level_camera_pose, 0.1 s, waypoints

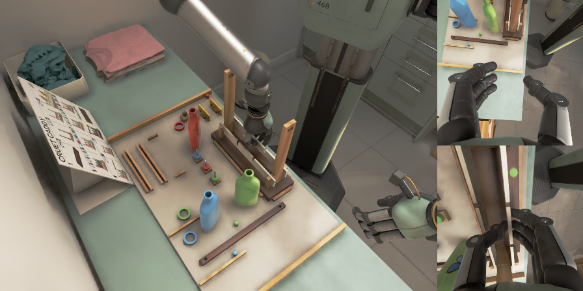R 121 846 651, 8 100 5, 81 -10 58, 0, tips 0 -10 144, 23 7 146, 0 7 146, -23 7 147. L 331 639 297, -30 84 45, 80 -2 59, 46, tips 0 33 144, 23 -31 146, 0 -31 146, -23 -32 146. Base. Camera 949, -1 80 60, 100 1 0
R530711413508600505581490558000t500500500i500500500m500500500r500500500 L583660324470584545580498559046t500500500i500500500m500500500r500500500 B500500500

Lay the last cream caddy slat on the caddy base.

R530714413508599506581490558000t500525486i500485493m500483491r500484492 L583660324469584545581498559047i500501500
